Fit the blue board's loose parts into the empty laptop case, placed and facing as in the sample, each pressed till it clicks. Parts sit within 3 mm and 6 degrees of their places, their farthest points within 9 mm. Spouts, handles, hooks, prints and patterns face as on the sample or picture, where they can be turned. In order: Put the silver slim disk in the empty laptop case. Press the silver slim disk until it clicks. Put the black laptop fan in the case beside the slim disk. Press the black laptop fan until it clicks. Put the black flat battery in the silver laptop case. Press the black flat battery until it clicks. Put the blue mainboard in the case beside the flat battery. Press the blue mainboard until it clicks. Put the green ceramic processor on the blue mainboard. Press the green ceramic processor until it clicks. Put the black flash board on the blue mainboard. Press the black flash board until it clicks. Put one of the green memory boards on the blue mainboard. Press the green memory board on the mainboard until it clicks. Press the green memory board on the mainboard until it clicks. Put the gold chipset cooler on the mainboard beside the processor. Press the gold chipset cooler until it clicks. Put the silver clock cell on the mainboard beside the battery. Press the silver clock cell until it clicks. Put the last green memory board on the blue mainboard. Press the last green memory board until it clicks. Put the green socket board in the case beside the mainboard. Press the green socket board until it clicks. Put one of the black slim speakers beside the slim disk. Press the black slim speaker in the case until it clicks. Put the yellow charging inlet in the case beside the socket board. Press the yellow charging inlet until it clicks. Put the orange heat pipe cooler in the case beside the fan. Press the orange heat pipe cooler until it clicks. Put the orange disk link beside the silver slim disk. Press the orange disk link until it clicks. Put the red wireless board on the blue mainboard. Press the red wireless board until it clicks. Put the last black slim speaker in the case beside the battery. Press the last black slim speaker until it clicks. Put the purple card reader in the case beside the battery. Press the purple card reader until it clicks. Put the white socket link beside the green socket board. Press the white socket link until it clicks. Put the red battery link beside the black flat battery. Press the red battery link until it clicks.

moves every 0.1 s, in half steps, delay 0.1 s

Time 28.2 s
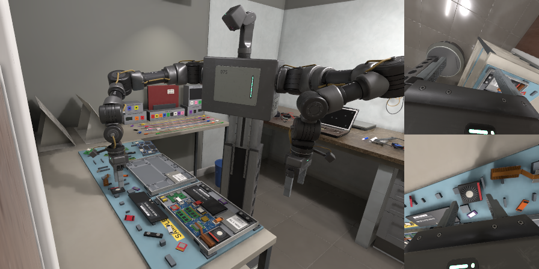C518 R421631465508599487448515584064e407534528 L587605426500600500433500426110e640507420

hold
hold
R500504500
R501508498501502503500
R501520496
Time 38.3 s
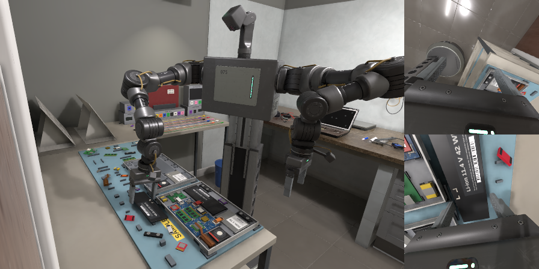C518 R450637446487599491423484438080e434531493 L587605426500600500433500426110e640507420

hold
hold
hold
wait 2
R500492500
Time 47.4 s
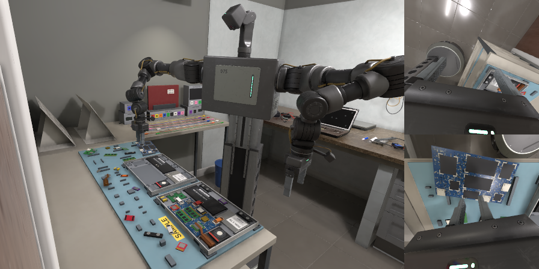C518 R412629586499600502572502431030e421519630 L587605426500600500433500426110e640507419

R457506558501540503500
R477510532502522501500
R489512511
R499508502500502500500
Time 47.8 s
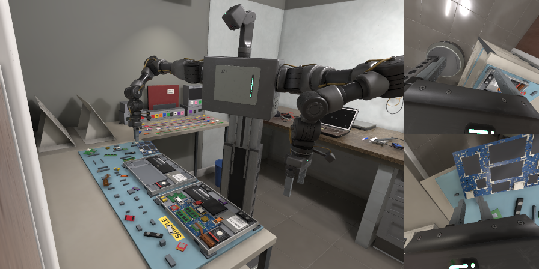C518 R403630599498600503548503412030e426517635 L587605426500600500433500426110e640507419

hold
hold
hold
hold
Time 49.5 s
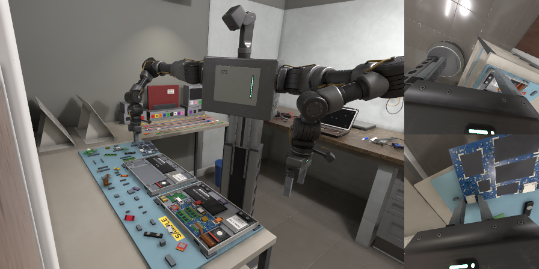C518 R402637600497600502547504412027e424520633 L587605426500600500433500426110e640507420

hold
hold
hold
R500490500
R500482500
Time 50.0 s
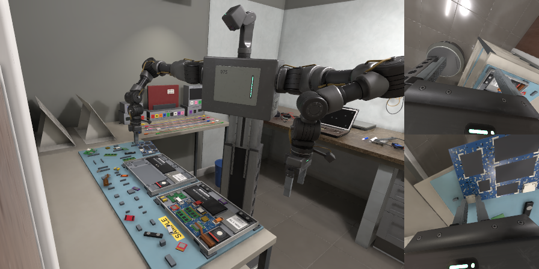C518 R402637600497600503547504412019e424520633 L587605426500600500433500426110e640507420

R500478500
R500478500
R502484501
hold
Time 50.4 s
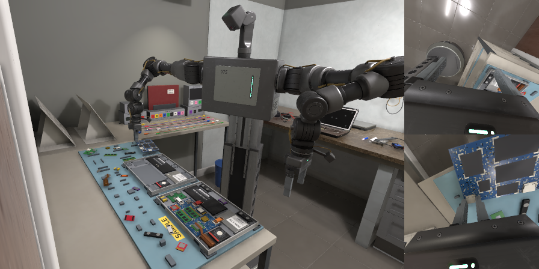C518 R402633600497600503547504412019e425518635 L587605426500600500433500426110e640507420

hold
hold
R500492500
R501484496501498498500
R508478486501490498500
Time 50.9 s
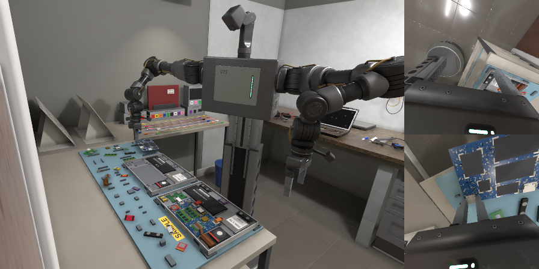C518 R402632600497600503547504412019e426518635 L587605426500600500433500426110e640507420

R515476474501478498500
R528484451501458498500
R539494434499442497500
R547500420499430497500e462514461
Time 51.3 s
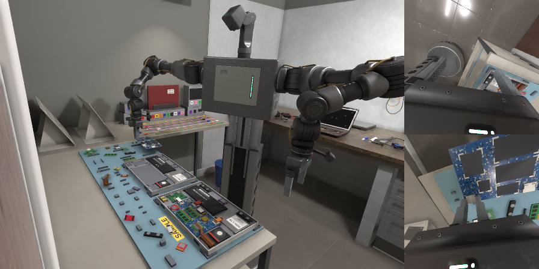C518 R405628595497600503560504420019e425517634 L587605426500600500433500426110e640507420

R548500414500426496500e459518451
R548498414501426496500e453522440
R549498414501426496500
R551500415501426496500
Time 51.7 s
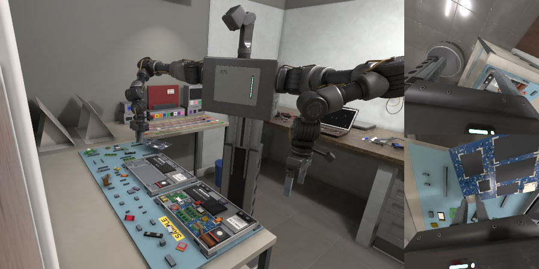C518 R414628578498600502591503458019e416520625 L587605426500600500433500426110e640507420

R549500414500426496500
R549500414499426497500
R549498416501426498500
R551498415501428498500
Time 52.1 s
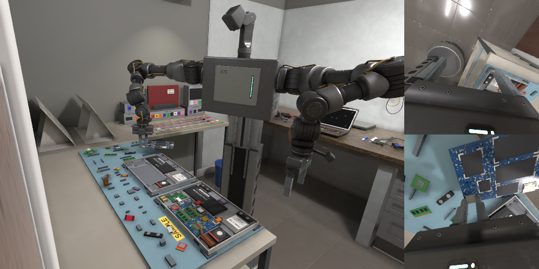C518 R424628561498600501599502510019e406524607 L587605426500600500433500426110e640507420

R549500414501428496500
R550500412501426496500e473524369
R550498412501424498500e481520365
R549498414501426498500e492518365
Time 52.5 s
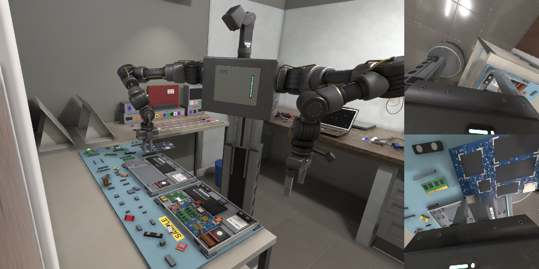C518 R434628544499600501582500558019e399530583 L587605426500600500433500426110e640507420

R551500417501426498500e501518369
R549500416501426498500e509516374
R549498416499426497500e519510378
R549498414499426497500e525506383
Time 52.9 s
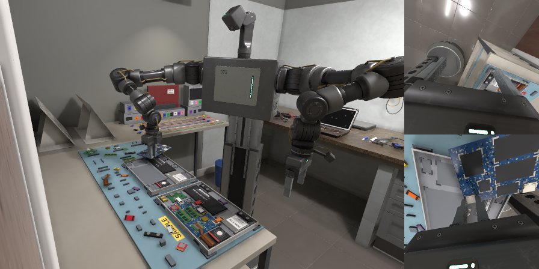C518 R444628527499600501542499591019e399534557 L587605426500600500433500426110e640507420

R549500414500426500500e529502385
R549498414500426500500e538490384
R549500414498426499500e544486390
R548498418498428499500
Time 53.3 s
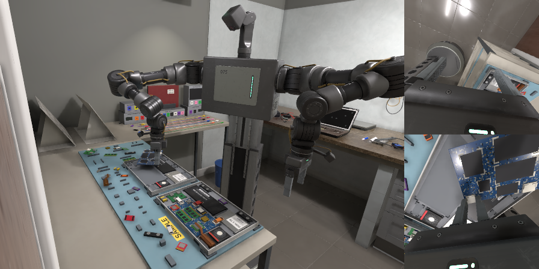C518 R454628509500600501491499600019e405534533 L587605426500600500433500426110e640507420

R546500424500432500500
R535508439500446500500
R524516456500462500500
R513520477500480500500
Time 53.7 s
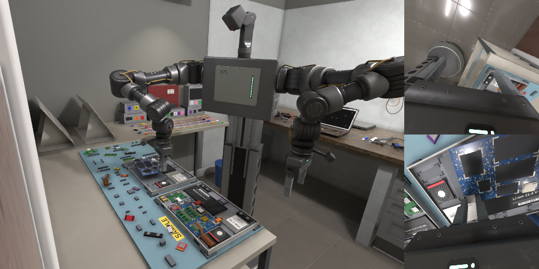C518 R463628494500600500447500585019e413533517 L587605426500600500433500426110e640507420

R503518493
R500510500
R499504502
R500500500500500500500
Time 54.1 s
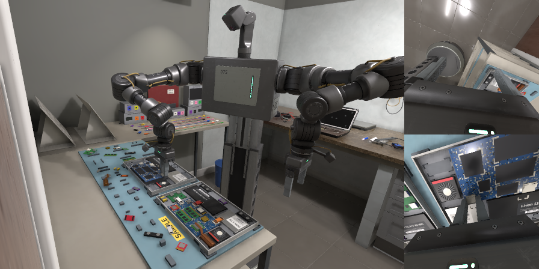C518 R464632491500600500439500579019e415536514 L587605426500600500433500426110e640507420

hold
hold
R501502503
R501504503
R501510503
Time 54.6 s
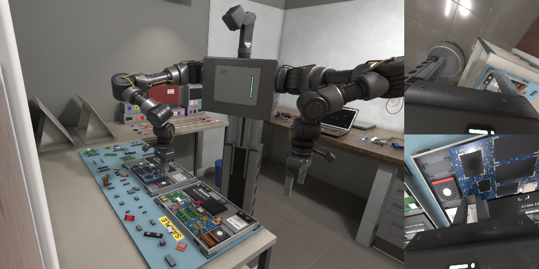C518 R465632491500600500439500579019e415536514 L587605426500600500433500426110e640507420

R501514503
R501514503
R500508500500500500510
R500504500500500500503
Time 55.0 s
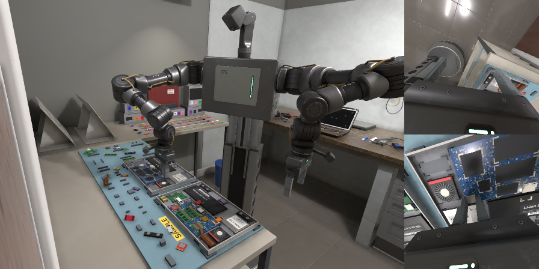C518 R465635491500600500439500579019e416538515 L587605426500600500433500426110e640507420

R500500500
R501494498
R501486498
hold
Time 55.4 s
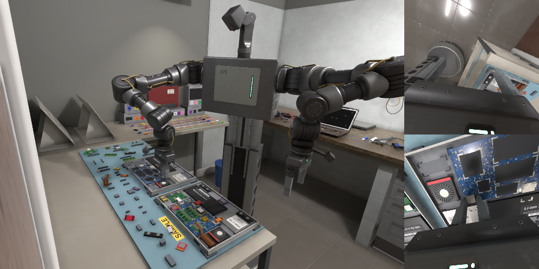C518 R465635492500600500439500579022e416538515 L587605426500600500433500426110e640507420

hold
hold
hold
hold
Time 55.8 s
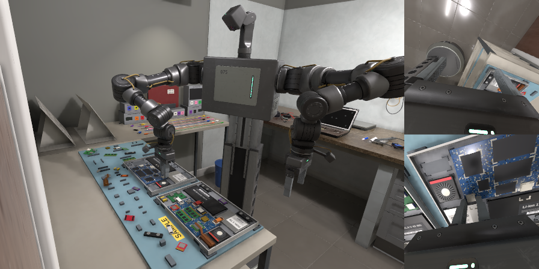C518 R465633491500600500439500579022e415537515 L587605426500600500433500426110e640507420

R492498503
R482498508
R456500519
R432500531e459484563
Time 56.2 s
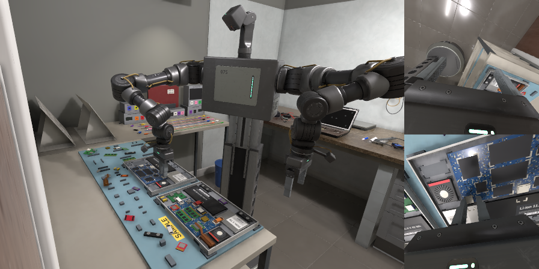C518 R462633492500600500439500579022e414537516 L587605426500600500433500426110e640507420

R414500537
R419500536
R439500527499500502500
R466500514
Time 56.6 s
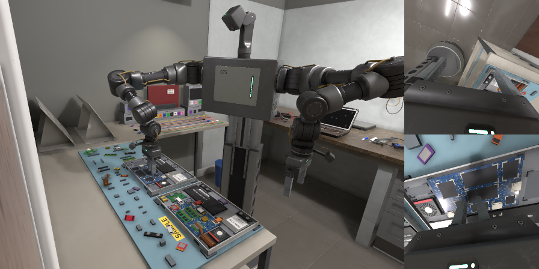C518 R447633499500600500439500579022e406534530 L587605426500600500433500426110e640507420

R486506503
R496514500500500500500
R500520500
R499522502
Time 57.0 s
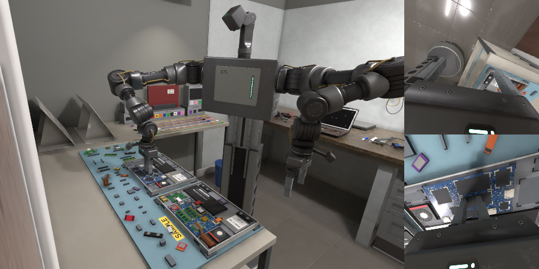C518 R444635500500600500439500579022e404535535 L587605426500600500433500426110e640507420

R499524502
R499532502
R499534502
hold
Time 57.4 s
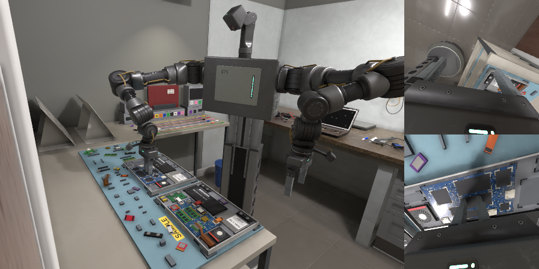C518 R444636500499600499439500579022e404536535 L588605427499600500433499426110e640507420

hold
hold
hold
R499520502
R499506502
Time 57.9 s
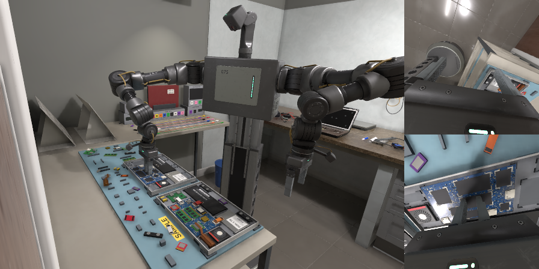C518 R444636500499600499439500579022e404536535 L588605427499600500433500426110e640507420

R499496502
R499486502500500500523
R497470507
R491460518497498501500e489468522
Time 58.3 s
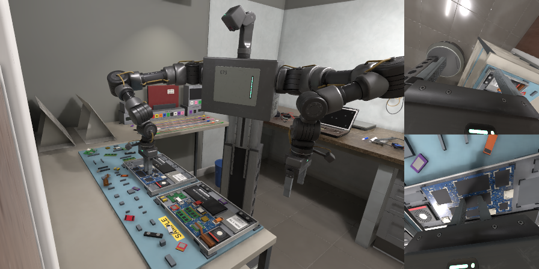C518 R443634500500600500439500579033e404535535 L587605426500600500433500426110e640507420

R471470545497496503500
R451486573495496507500
R433498602494496509500
R423500618492494510500
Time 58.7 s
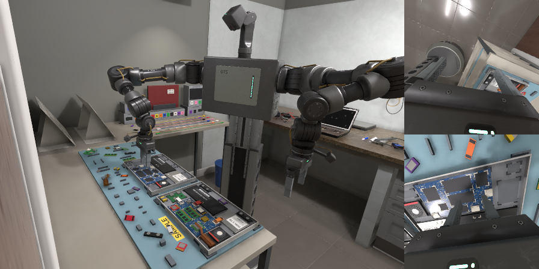C518 R437629511497600497437500578045e400530546 L587605426500600500433500426110e640507420

R420500625492494510500
R419500627492494510500
R420498623493494512500
R419500622493492512500
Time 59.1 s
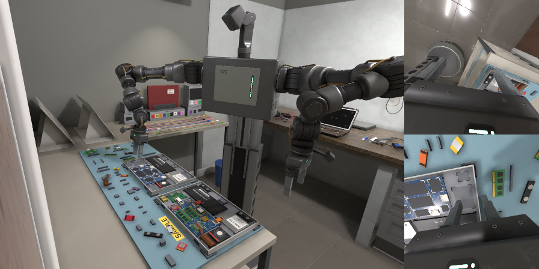C518 R421629535490599491434500575045e399528581 L587605426500600500433500426110e640507420

R418500624493492512500
R417500626492494510500e580472661
R420498623492494510500e585476638
R427500613494494510500e577484609
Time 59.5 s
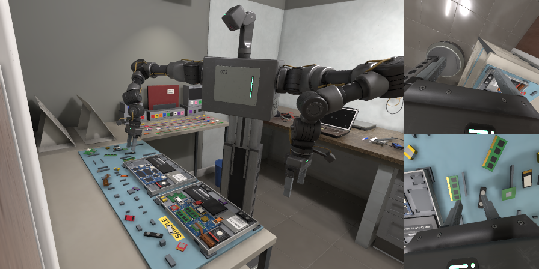C518 R404629560484598486431499572045e411523616 L587605426500600500433500426110e640507420

R441506588496494509500
R458514563497496507500
R477516532
R490516513
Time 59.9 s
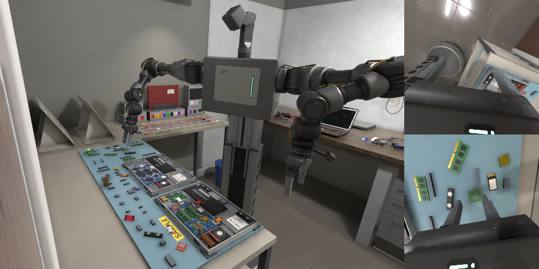C518 R393631577479596482429497570045e422520632 L587605426500600500433500426110e640507420

hold
hold
hold
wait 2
R501502498
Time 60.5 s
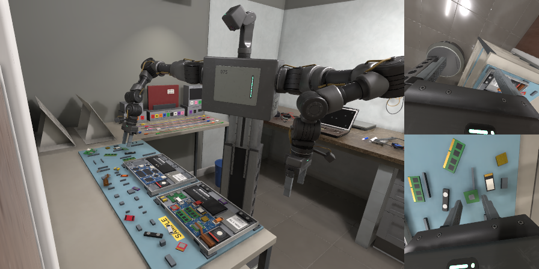C518 R393632578479596482429497570045e422520632 L587605426500600500433500426110e640507420

hold
R501500498
hold
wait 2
R499502502499500502500
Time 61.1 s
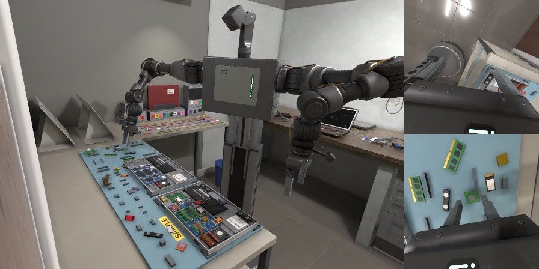C518 R393632577479596482429497570045e422520631 L587605426500600500433500426110e640507420

R497506501499500504500
R496518500498500506500
R494526498
R494526498e479502477
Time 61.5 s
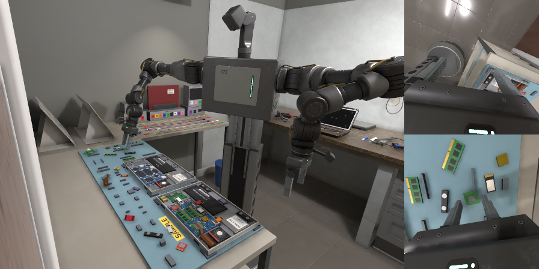C518 R392635577476595481429496570045e422521631 L587605426500600500433500426110e640507420

R495518496e481498477
hold
R500502500
hold
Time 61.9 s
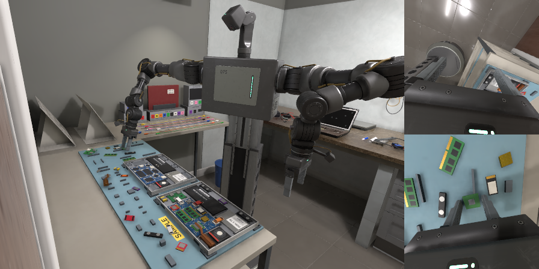C518 R391638576476595481429496570045e418521627 L587605426500600500433500426110e640507420

R500500500499500502481
hold
R500500500500500500500
hold
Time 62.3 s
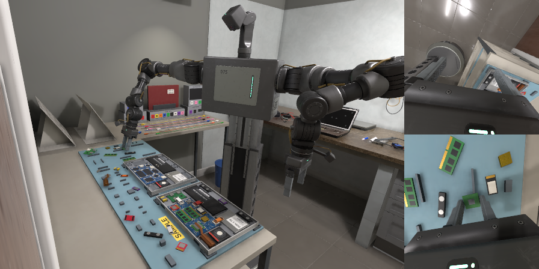C518 R391638577475595481429496570034e418521627 L587605426500600500433500426110e640507420

hold
hold
R500500500
R500500500500500500490
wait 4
R500492500
R501480498
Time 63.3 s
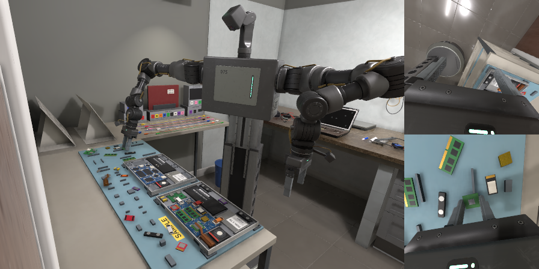C518 R391638577475595481429496570034e418521627 L587605426500600500433500426110e640507420

R504464495500498500500
R510454485502494501500
R525460458506482500500
R544476429513470501500
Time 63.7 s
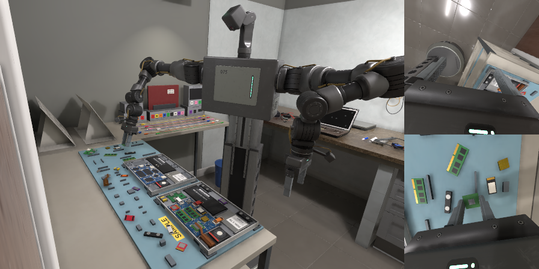C518 R393630575476595481427495568034e421519630 L587605426500600500433500426110e640507420

R561492397518458499500
R572500380518450499500
R577502372518446499500
R580502370518444499500
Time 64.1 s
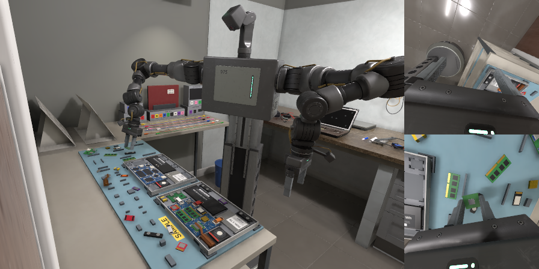C518 R405629554481597485410489542034e411522617 L587605426500600500433500426110e640507420

R580500370519444497500e439538320
R581500369517444496500e451528310
R579498368515442495500e475522305
R579500372515442495500e492514309
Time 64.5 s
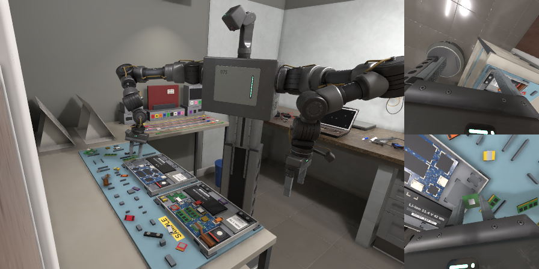C518 R421629528488599490401488503034e399529583 L587605426500600500433500426110e640507420

R579500372513444494500
R582500371511444494500
R578500374510446491500
R576500380508446490500
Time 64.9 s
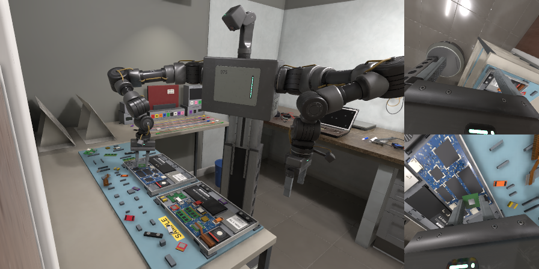C518 R437629503495600496407494464034e400532546 L587605426500600500433500426110e640507420

R560506405507458494500
R542514433504470495500
R522520466501484496500
R510518487
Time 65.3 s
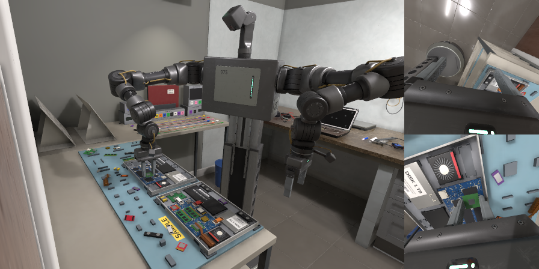C518 R448631485500600500420500440034e409534524 L587605426500600500433500426110e640507420

R500512500
hold
hold
hold
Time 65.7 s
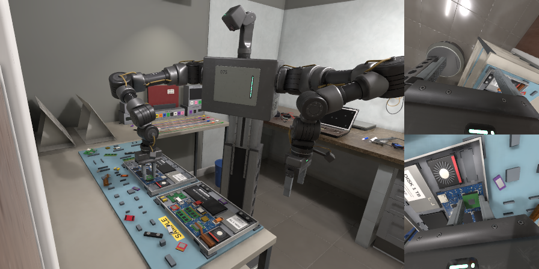C518 R448633484500600500420500439034e410536522 L587605426500600500433500426110e640507420

hold
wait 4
R501500503500498500500
R501502503e502492494
R499508502e505500493
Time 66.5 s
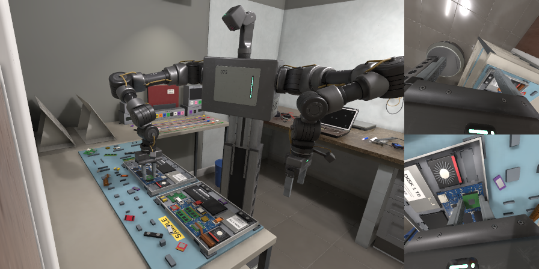C518 R448633484500600500421500439034e410536522 L587605426500600500433500426110e640507420

R501510498
R500510500
R500506500500500500510
R499502502502500501504
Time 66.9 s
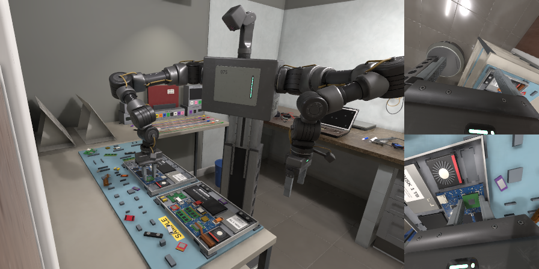C518 R448635484500600500421500439034e411536522 L587605426500600500433500426110e640507420

hold
R500494500
R500490500
hold
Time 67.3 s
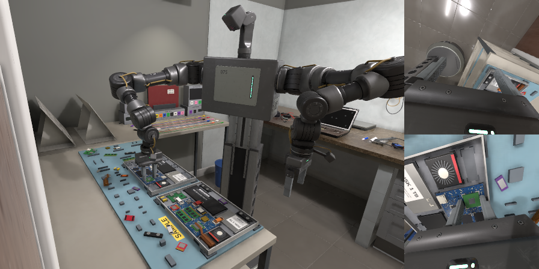C518 R448635485500600501421500439038e411536521 L587605426500600500433500426110e640507420

hold
R500500500
hold
hold
R500500500500500500472
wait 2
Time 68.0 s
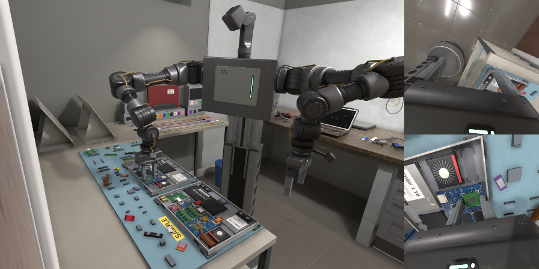C518 R448634484500600501421500439038e411535521 L587605426500600500433500426110e640507420

hold
hold
hold
hold
R501504498497500501500
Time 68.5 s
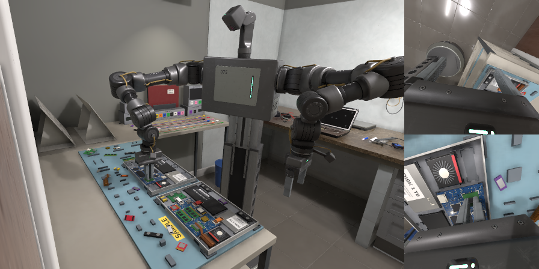C518 R448634484500600501421500439009e411535521 L587605426500600500433500426110e640507420

R501510498
R500516500
R497522501
R497532501
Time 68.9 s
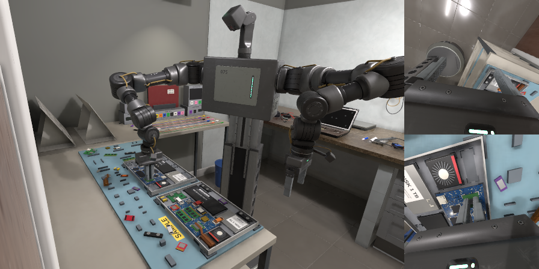C518 R448635484499600499421499439009e411536521 L588605426500600500433500426110e640507420

R497534501
hold
R497534501
hold
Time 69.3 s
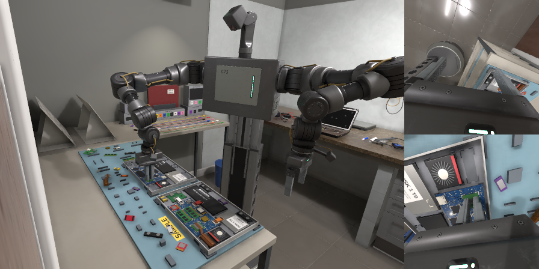C518 R448635484499600499421498439009e411537521 L588605427499600500433499426110e640507420

hold
R497520501
R497506501
R497498501
R497488501500502500523
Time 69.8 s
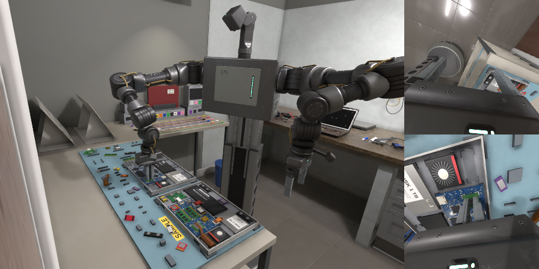C518 R448635484499600500421499439009e411536521 L587605426500600500433500426110e640507420

R495474507500504500500
R489464517500506500500
R470472542500516500500
R449486568500528500500
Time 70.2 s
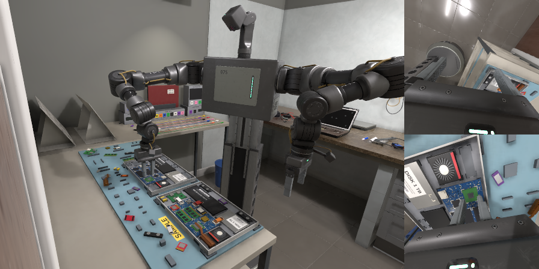C518 R447630486499600500419499441032e409534523 L588605426500600500433500426110e640507420

R430498593500540500500
R417500609500546500500e455486633
R412500618500550500500e463482645
R414500618500550500500
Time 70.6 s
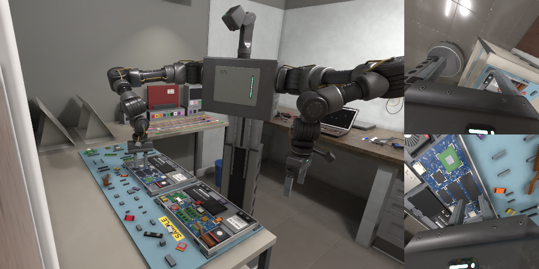C518 R432629505499600500406499466032e401531544 L587605426500600500433500426110e640507420

R416500619500550500500
R414500618500550500500
R413500616500550500500
R413500616500550500500
